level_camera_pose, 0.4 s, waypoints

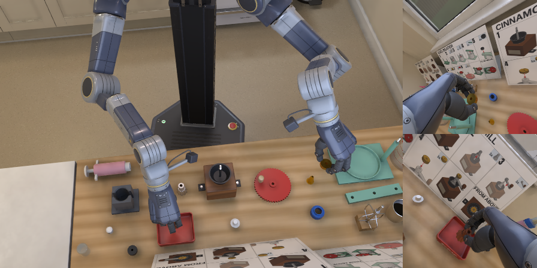R -100 1041 352, 0 100 0, 28 0 -96, 9, tips 15 36 124, 24 61 125, 5 58 124, -10 43 56, -22 42 51. L 306 886 446, 0 100 0, -64 0 77, 20, tips 15 -30 124, 24 -65 125, 6 -65 125, -11 -43 56, -22 -42 51. Base. Camera 1929, -2 85 52, 100 2 0
R475760338500600500528500404009t500500500i500500500m500500500r500500500l500500500 L576721362500600500436500577020t500500500i500500500m500500500r500500500l500500500 B500500500

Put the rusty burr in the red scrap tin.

R475769338500600500528500404000t501513496i499492498m500495498 L576721362500600500436500577005t500489498i499507498m500505498l501501501
